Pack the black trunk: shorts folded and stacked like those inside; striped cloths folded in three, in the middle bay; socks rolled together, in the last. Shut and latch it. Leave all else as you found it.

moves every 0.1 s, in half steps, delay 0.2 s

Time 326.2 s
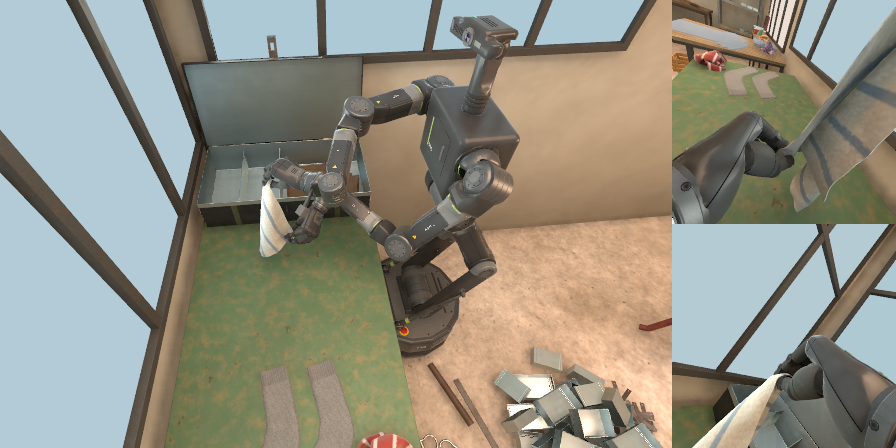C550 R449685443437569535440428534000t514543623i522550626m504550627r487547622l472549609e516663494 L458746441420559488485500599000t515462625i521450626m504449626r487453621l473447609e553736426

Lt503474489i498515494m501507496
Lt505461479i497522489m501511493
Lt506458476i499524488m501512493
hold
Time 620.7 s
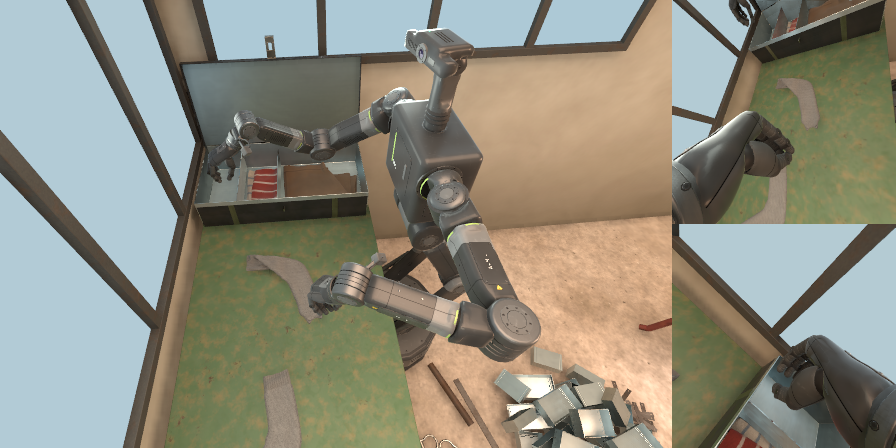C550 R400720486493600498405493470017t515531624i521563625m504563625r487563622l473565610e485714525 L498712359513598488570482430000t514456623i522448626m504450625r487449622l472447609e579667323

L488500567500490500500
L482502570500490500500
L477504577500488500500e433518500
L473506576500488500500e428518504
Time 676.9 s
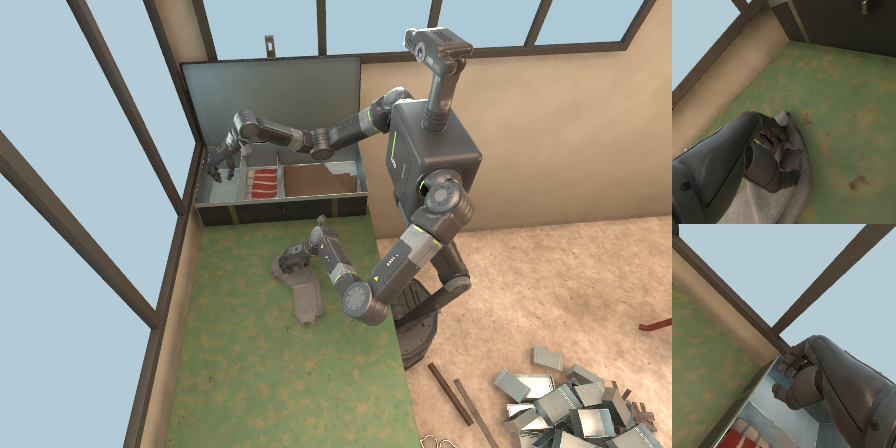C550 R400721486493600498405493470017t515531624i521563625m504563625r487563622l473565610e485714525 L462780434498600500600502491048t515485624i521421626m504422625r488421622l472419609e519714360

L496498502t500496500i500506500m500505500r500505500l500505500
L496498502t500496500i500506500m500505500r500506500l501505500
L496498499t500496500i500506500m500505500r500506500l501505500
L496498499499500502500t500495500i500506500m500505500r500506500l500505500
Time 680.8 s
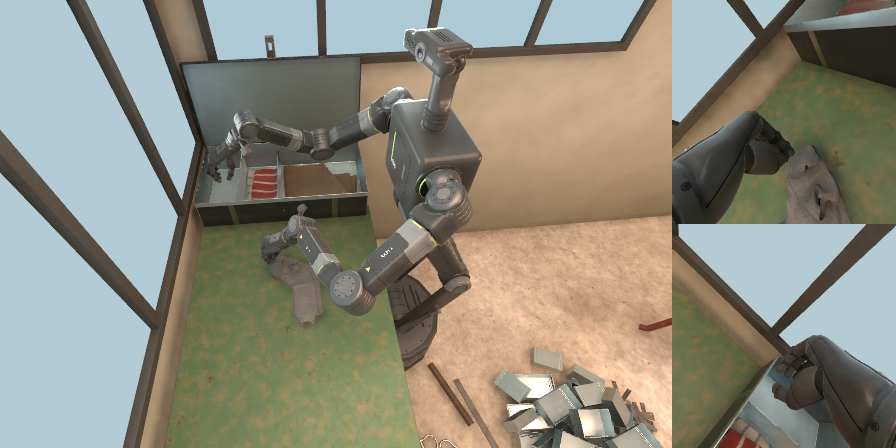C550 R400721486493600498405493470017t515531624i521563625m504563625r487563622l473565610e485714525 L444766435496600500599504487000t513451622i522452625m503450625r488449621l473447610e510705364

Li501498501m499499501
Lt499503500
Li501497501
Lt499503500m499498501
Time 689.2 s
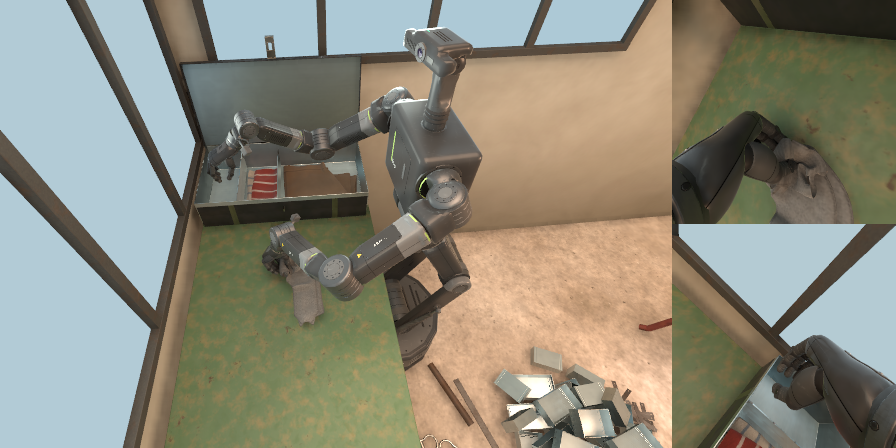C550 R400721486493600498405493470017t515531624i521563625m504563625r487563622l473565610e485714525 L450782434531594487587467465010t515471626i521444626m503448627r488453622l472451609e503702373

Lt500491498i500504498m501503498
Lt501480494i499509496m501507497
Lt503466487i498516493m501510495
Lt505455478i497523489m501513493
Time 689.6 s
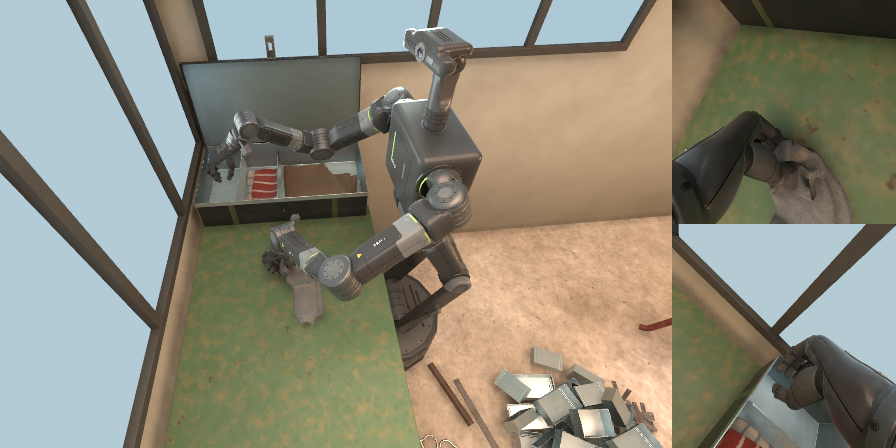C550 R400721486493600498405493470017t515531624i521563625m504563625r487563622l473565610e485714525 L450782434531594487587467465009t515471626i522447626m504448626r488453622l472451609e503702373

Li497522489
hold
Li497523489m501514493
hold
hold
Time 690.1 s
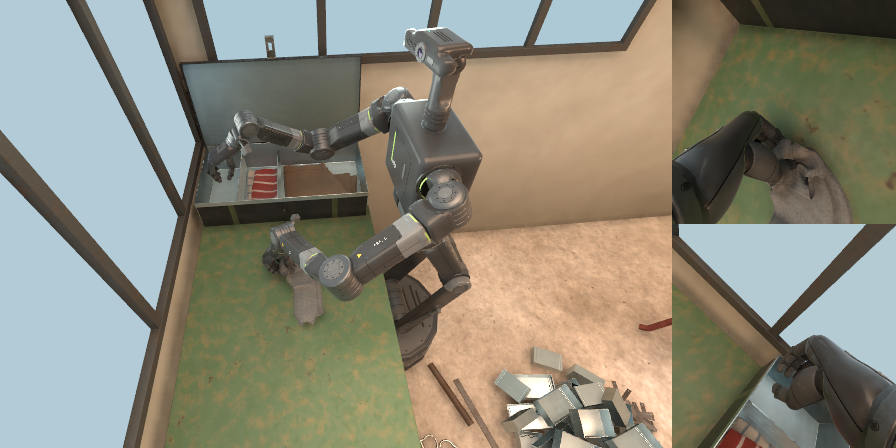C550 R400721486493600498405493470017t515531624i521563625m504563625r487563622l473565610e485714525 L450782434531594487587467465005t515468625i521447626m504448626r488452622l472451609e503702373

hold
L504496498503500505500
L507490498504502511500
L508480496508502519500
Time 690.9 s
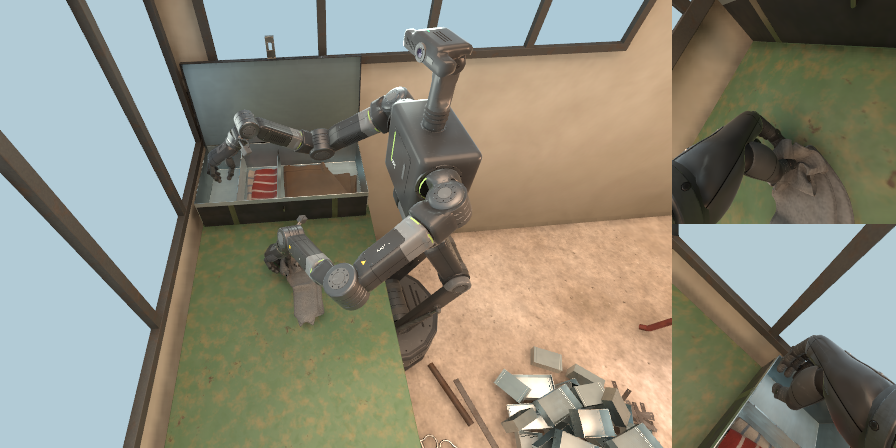C550 R400721486493600498405493470017t515531624i521563625m504563625r487563622l473565610e485714525 L451779433518598492590481462005t517468625i521448626m509448627r488452622l472451609e506702366

L515476494511506524500
L515478491511508524500
L515480491513508526500
L517484491513508526500e544514464
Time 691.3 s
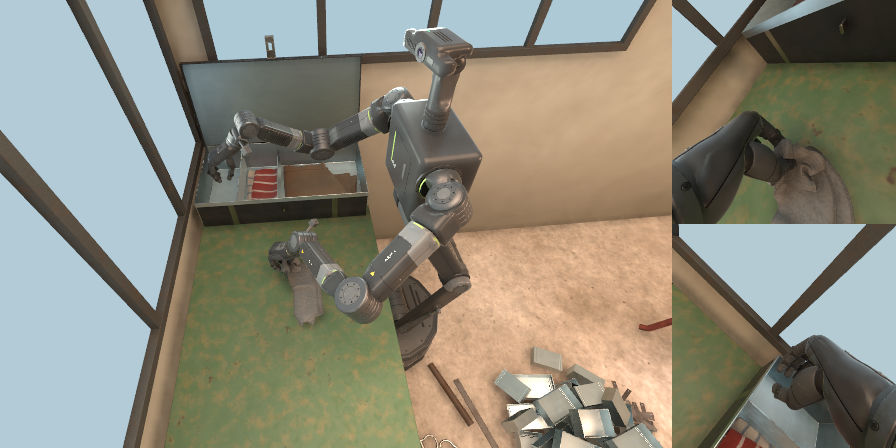C550 R400721486493600498405493470017t515531624i521563625m504563625r487563622l473565610e485714525 L453774433500600500590501457005t517467625i521447626m509448627r487452622l472451609e514704358

L520486491514506524500e546516468
L520492491514508524500
L520496491514508524500
L522498489514510524500
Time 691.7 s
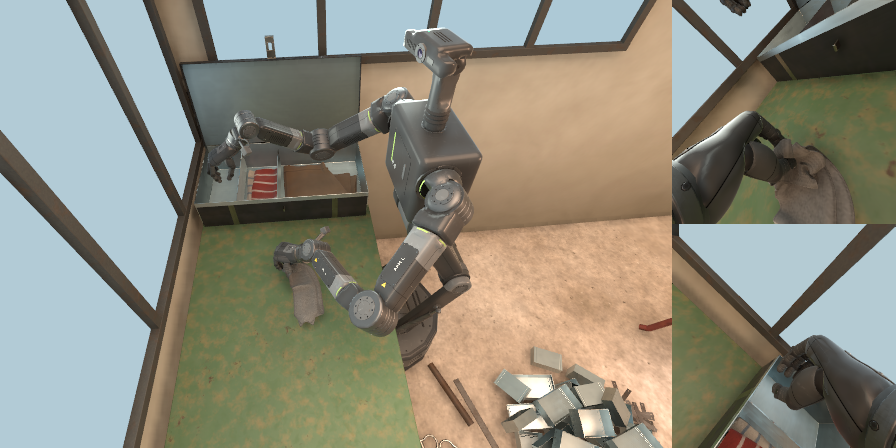C550 R400721486493600498405493470017t515531624i521563625m504563625r487563622l473565610e485714525 L455771431482598510586520454005t517467625i521447626m509448627r487452622l472451609e522707350

L523498487514510524500
L524500486514510524500
L523502487515510522500
L523504487517510524500
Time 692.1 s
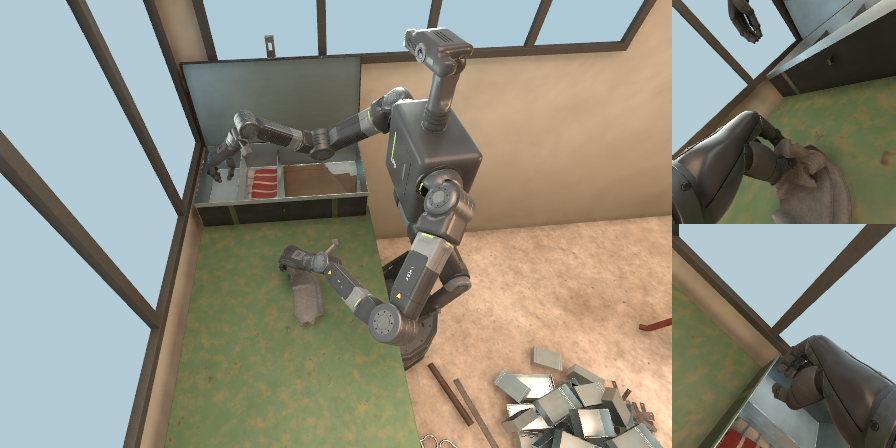C550 R400721486493600498405493470017t515531624i521563625m504563625r487563622l473565610e485714525 L459770429467592521578539451005t517467625i521447626m509447627r487452622l472451609e535712346

L523506487517508524500
L524516486515508522500i497525488
L524522486517508521500
L520524488513508518500
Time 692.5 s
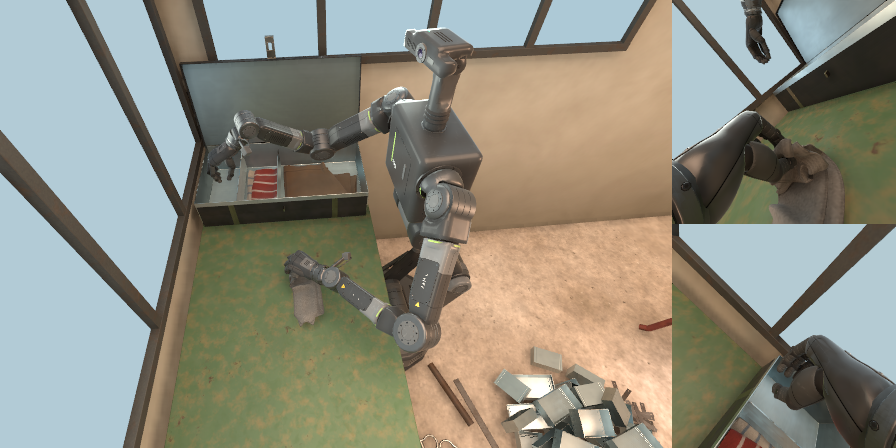C550 R400721486493600498405493470017t515531624i521563625m504563625r487563622l473565610e485714525 L463771427455583533567556451005t518466625i522446627m509447627r487452622l472451609e551721345

L516520490510504513500
L509510495
hold
hold
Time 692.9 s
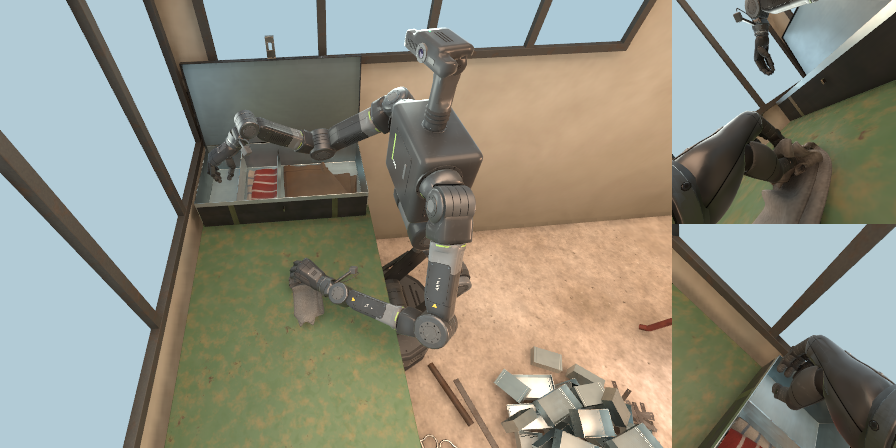C550 R400720486493600498405493470017t515531624i521563625m504563625r487563622l473565610e485714525 L466776425449575542558566453005t518466625i522446627m509447628r487452622l472451609e566732354

hold
hold
hold
L500498503
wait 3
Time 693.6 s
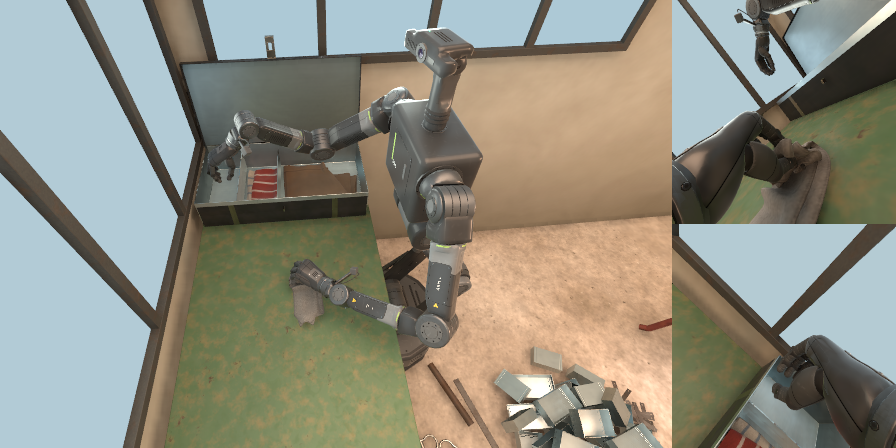C550 R400721486493600498405493470017t515531624i521563625m504563625r487563622l473565610e485714525 L466776425448575542558567453005t518466625i522446627m509447628r487452622l472451609e567733354

Lt502463482i497521491m496514493r500499500l500498500
Lt499480493i499507497m496504496r499492500l499494500
Lt497500499i499493499m496491498r500485500l499483501
Lt497508500i499488500m497487498r500484500l500482500
Lt497510500i499486499m498488498r501489499l501488499
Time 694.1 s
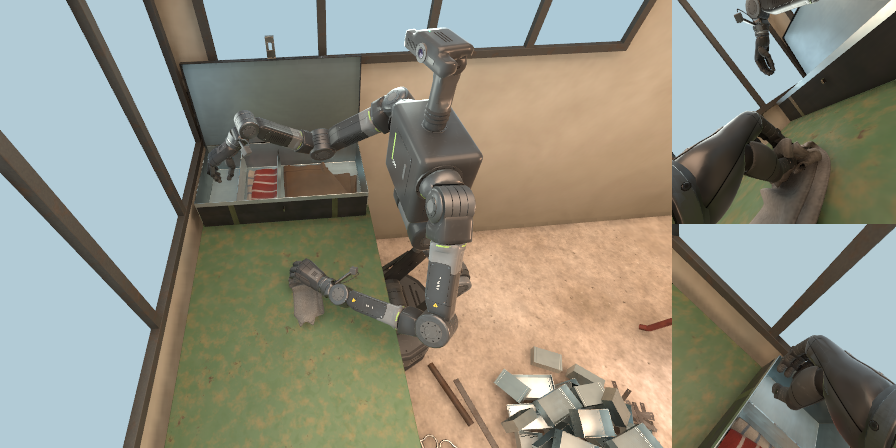C550 R400721486493600498405493470017t515531624i521563625m504563625r487563622l473565610e485714525 L466776425448575542558567453006t518465624i522444627m506444628r487447622l471447609e567733355

Lt498510500i499492498r500494499l501494499
Lt499503500i499499498m500498499
Li500502500m500501500
L502496501t501497500i500499500m501500500r500501500l501501500
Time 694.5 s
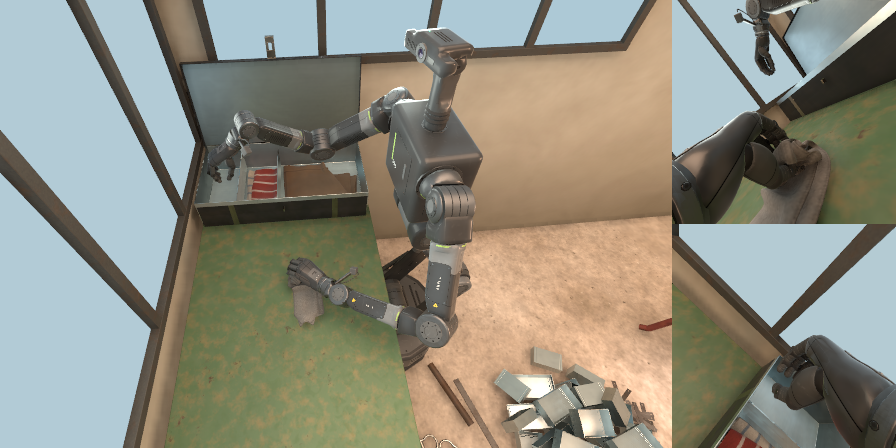C550 R400721486493600498405493470017t515531624i521563625m504563625r487563622l473565610e485714525 L466776425448575542558567453029t514475624i521431625m504431625r487433621l472431609e567733355

L503496500t501492499i500501500m500501500r500503500l501503500
L504494498t501487497i500504499m500502499r500504500l500503500
L506494499t501488497i500505499m500503499
L507494498t501494499l500502500
L509494495t500500501i500501500m500501500r500501500
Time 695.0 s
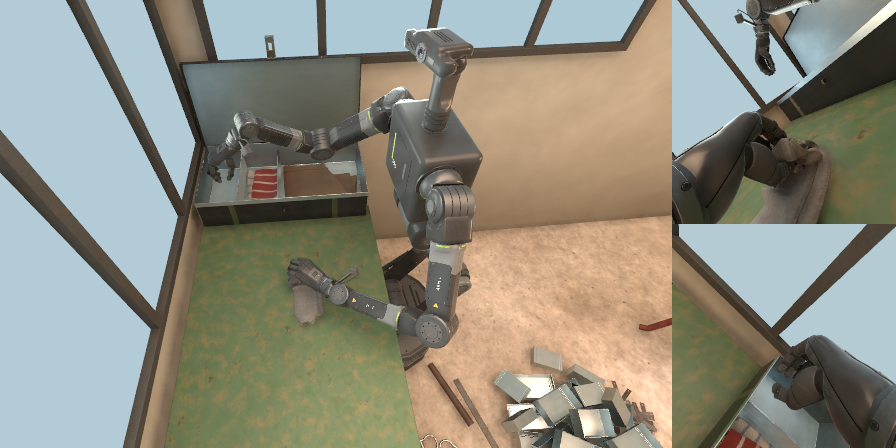C550 R400721486493600498405493470017t515531624i521563625m504563625r487563622l473565610e485714525 L466775424448575542558567453017t515465622i521434625m504433624r487435621l472433609e567733354

L515494491t500503501i500499500r500501500l500502500
L520492488t500503501i500499501r500502500l500502500
L522488485497504498500t500503501m500501501
L521480483492506491500t500503501m500500501
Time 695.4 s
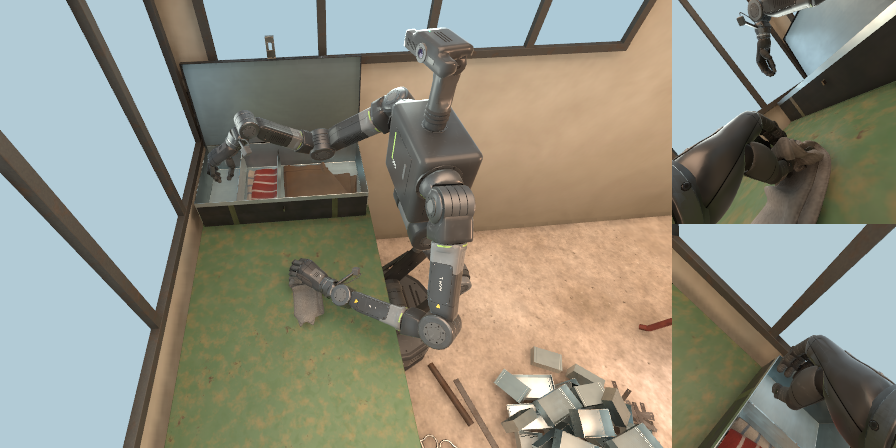C550 R400721486493600498405493470017t515531624i521563625m504563625r487563622l473565610e485714525 L468775423448575542558567453015t516465623i521435624m504434624r487437621l472435609e569732353

L516472490487508484500m500501500r500501500l500501500
L512470494484510482500r500501500
L508470493482512481500m500501500l500501500
L507478491486508486500
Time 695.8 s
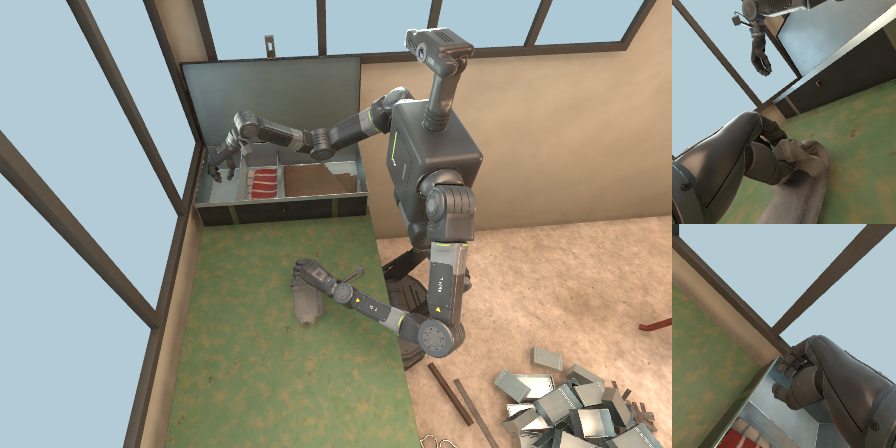C550 R400720486493600498405493470017t515531624i521563625m504563625r487563622l473565610e485714525 L472771420456581539560559447019t515468624i521434625m504434625r487438621l472437609e566723344

hold
hold
hold
L502498501
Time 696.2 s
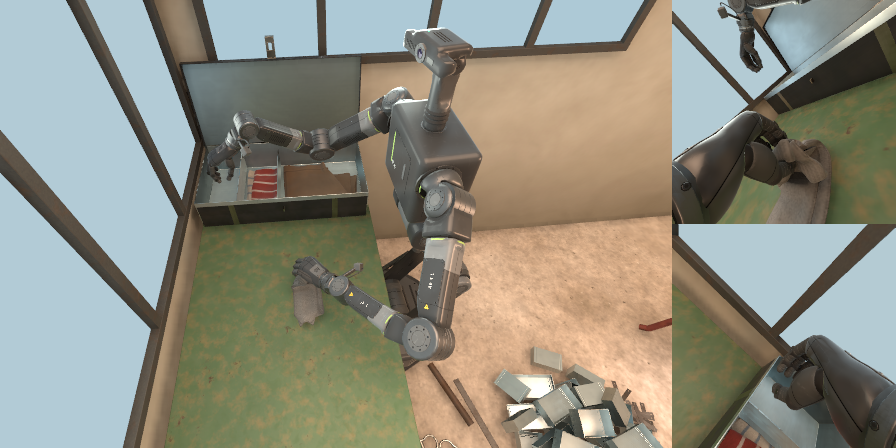C550 R400721486493600498405493470017t515531624i521563625m504563625r487563622l473565610e485714525 L473768419464587534562550440019t515468624i521434625m504435625r487439621l472437609e554707335

hold
hold
L497486508495504493500t500503500i500498500m500498500r500498501l500498501
L495476509489508488500t499513501i500489501m500489501r500487502l500489502
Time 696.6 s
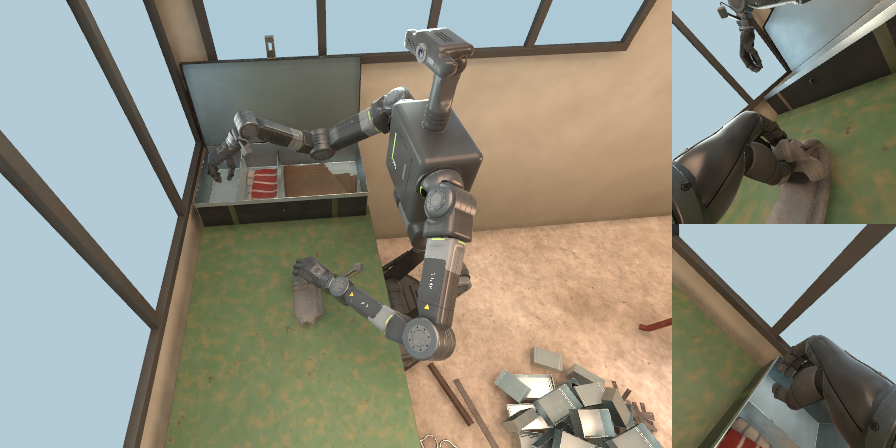C550 R400721486493600498405493470017t515531624i521563625m504563625r487563622l473565610e485714525 L474768419464587535562550440019t515468624i521434625m504435625r487439621l472437609e554708335

L492470507484510485500t499523501i500480501m500483501r500480501l497477501
L491476508482512483500t500523500i500480500m500483500r501479500l500479499
L486476514481512482500m500486499e402402517
L481478518477512481500r500491499l502493498e394394533
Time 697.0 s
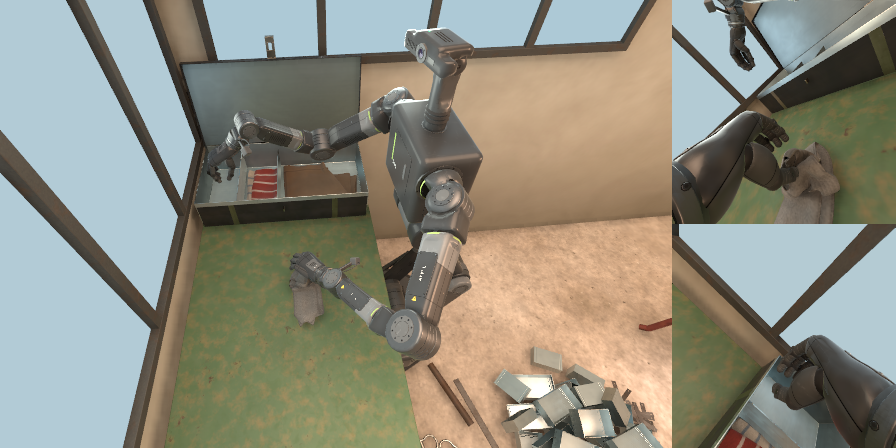C550 R400721486493600498405493470017t515531624i521563625m504563625r487563622l473565610e485714525 L473764420473592530562540433050t515485625i521419626m504421626r487423623l470419611e542696333

L478482521475512480500
L478488518473512479500
L480490515475512483500r500499500
L484494510480510487500
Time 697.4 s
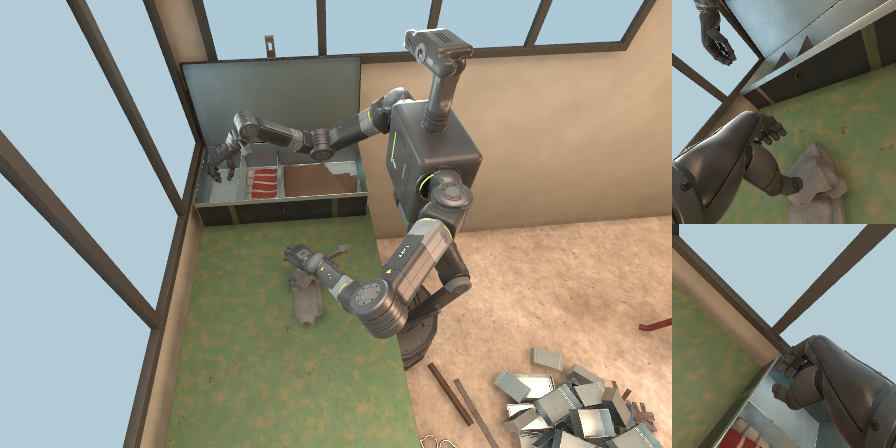C550 R400721486493600498405493470017t515531624i521563625m504563625r487563622l473565610e485714525 L469761423488598517560521423070t515496624i521411626m504411625r488411622l472410609e522676339

L495496506488506493500
hold
L503498500500500500500
L503498500
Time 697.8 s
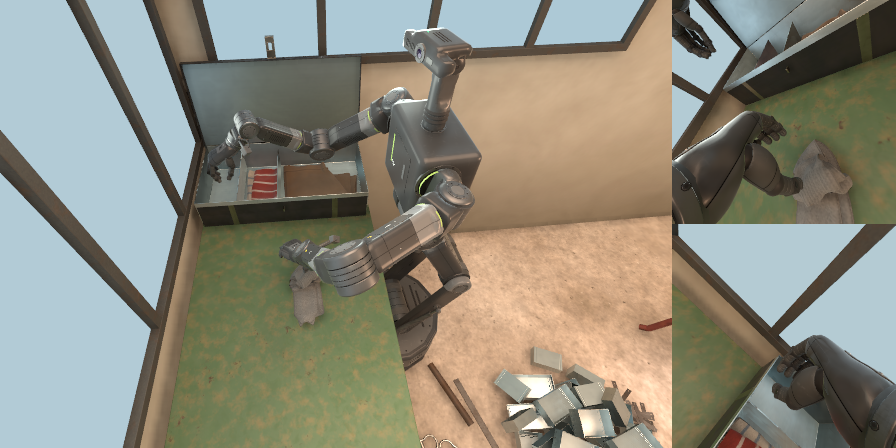C550 R400721486493600498405493470017t515531624i521563625m504563625r487563622l473565610e485714525 L466760425496600505557507418070t515496624i521411626m504411625r488410622l472409609e508659353

Lt500498500m500502500r500501500l500501500
L509500495t500492500i500506500m500507500r500507500l500507500
L518506487502498501500t500488500i500511500m500512500r500512500l500510500
L530512475503494502500t500495500i500511500m500505500r500506500
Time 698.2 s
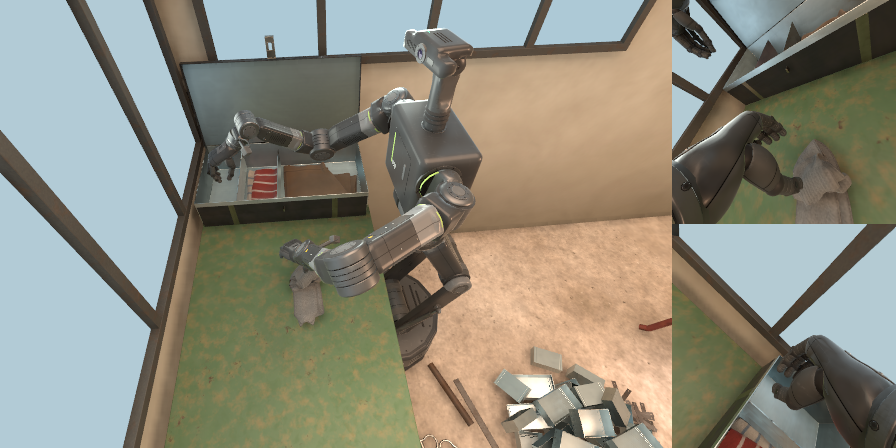C550 R400721486493600498405493470017t515531624i521563625m504563625r487563622l473565610e485714525 L467760424496600506557507418068t515495624i521411626m504412625r488411622l473412609e507659353

L536518467503492502500t500497500i500504500m500505500r500505500
L536522467503492502500m500501500
L531526471503492502500t500490499i500504499m500504499
L526528480505492504500t500498500i500501500m500501500
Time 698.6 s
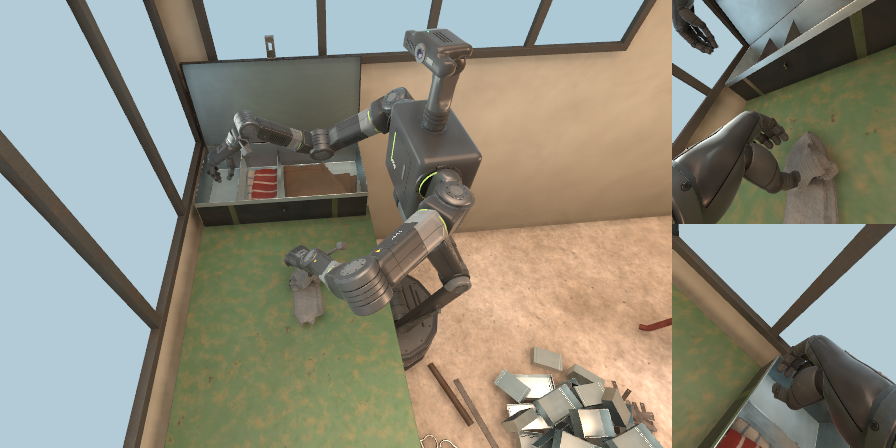C550 R400720486493600498405493470017t515531624i521563625m504563625r487563622l473565610e485714525 L472763419495600507560509421050t515486624i521422626m504421625r488421622l473420609e514664346

L518530487505492504500t500494500i500505500m500503500
L513532493503492502500t500503500i500499500m500500501
L505534497503494502500
L502536501t500503500m500499500
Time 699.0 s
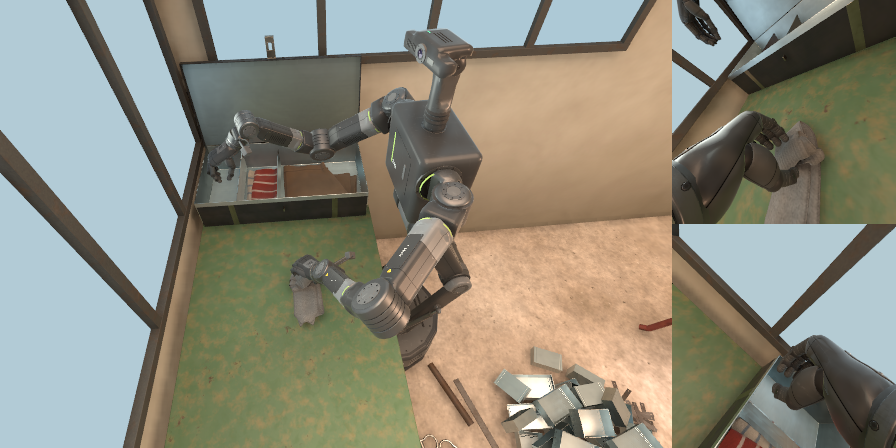C550 R400721486493600498405493470017t515531624i521563625m504563625r487563622l473565610e485714525 L477769415492599510564513425041t515481624i521425626m504424625r488422622l473420609e523674338

L499538507
L497534510
L496528512
L497516508
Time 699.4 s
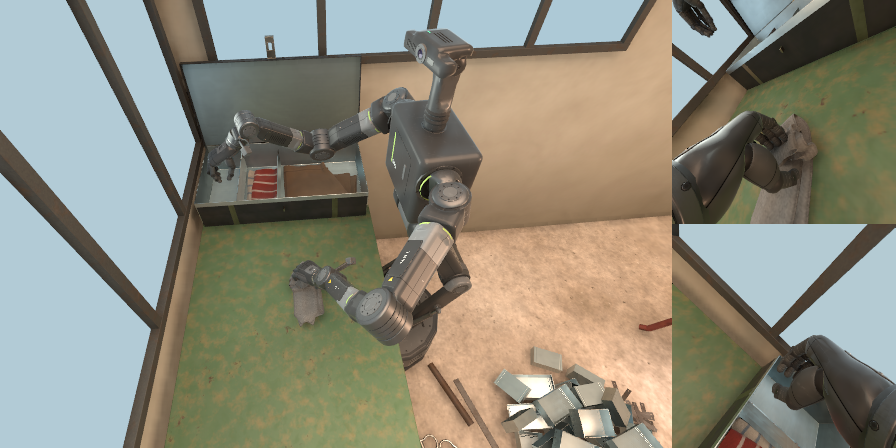C550 R400721486493600498405493470017t515531624i521563625m504563625r487563622l473565610e485714525 L477777416491599511566514426046t515484624i521423625m504423625r488422622l473420609e525683338

hold
hold
Lm500499500
hold
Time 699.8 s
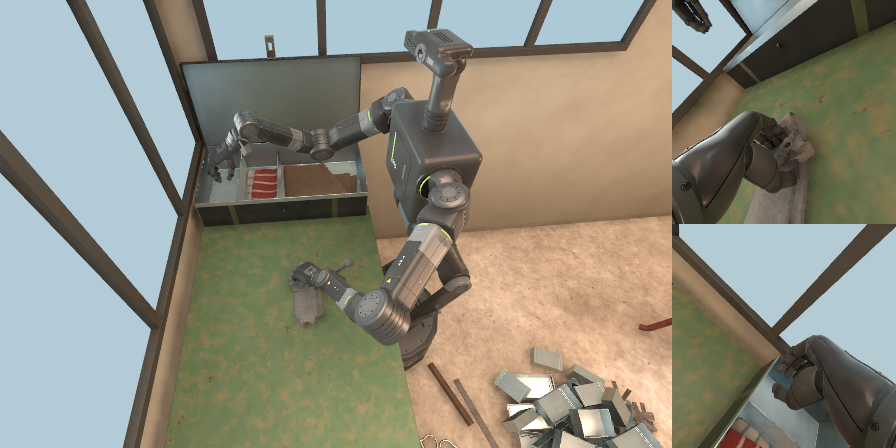C550 R400720486493600498405493470017t515531624i521563625m504563625r487563622l473565610e485714525 L476780417491599511566514426045t515484624i521424625m504423625r488422622l473420609e525687339

Lt500499500r500501500l500501500
Lt500495500i500504500m500504500r500505500l500505500
Lr500505500l500505500
L503502500500498503500t500495500i500504500m500504500r500506500l500505500
Lt500496500i500504500m500504500r500506500l500505500
L504502498502500501500t500496500i500504500m500504500r500506500l500505500
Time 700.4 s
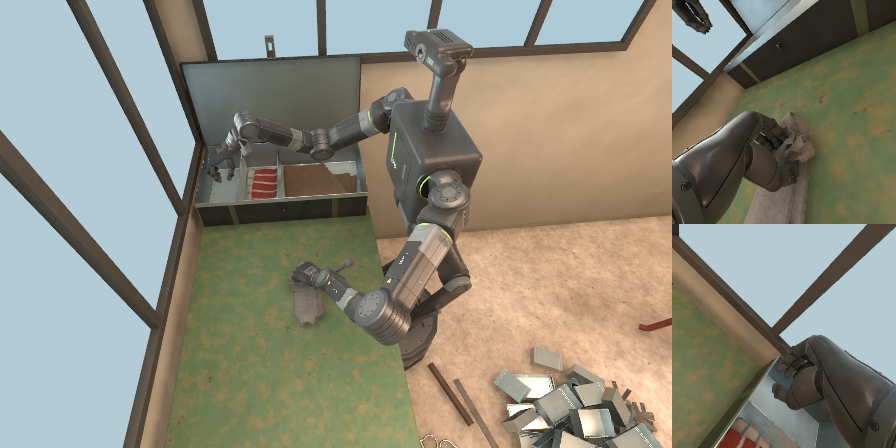C550 R400721486493600498405493470017t515531624i521563625m504563625r487563622l473565610e485714525 L476780417491599511566515426039t515480624i521426625m504426625r488426622l472425609e525687339

L503502500t500496500i500504500m500504500r500506500l500505500
Lt500496500i500504500m500504500r500506500l500505500
L504504498502500501500t500496500i500504500m500504500r500506499l500505500
Lt500496500i500505500m500504500r500506499l500505500
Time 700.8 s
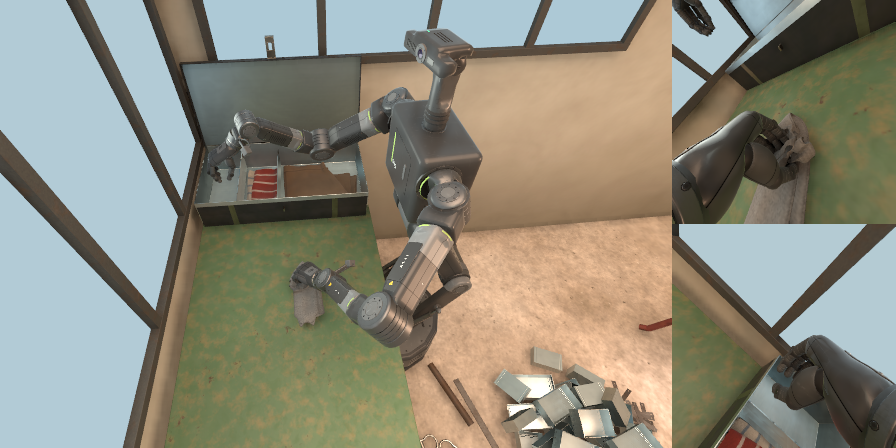C550 R400720486493600498405493470017t515531624i521563625m504563625r487563622l473565610e485714525 L476780417489599512566517426031t515476624i521430625m504430625r488433622l472431609e526689339

Lt500496500i500505500m500504500r500506500l500505500
L504502498500500500500t500496500i500505500m500504501r500505500l500505500
L504502498502500501500t500495500i500506500m500504501r500505500l500505500
Lt500495500i500506500m500505500r500506500l500505500
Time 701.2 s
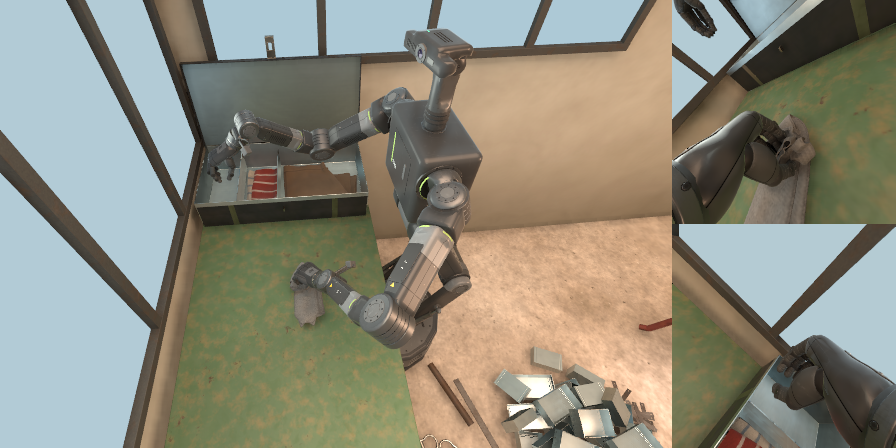C550 R400721486493600498405493470017t515531624i521563625m504563625r487563622l473565610e485714525 L476780417488598514565518426022t515471624i521433626m504434625r488439622l472437609e528690338

L504504498502498501500t500495500i500507500m500506500r500506500l500505500
Lt499495500i500508500m500506500r500506499l501505500
Lt499494500i500509499m500506500r500507499l501505500
L504504498500500500500t500493499i500510498m500507499l500505500
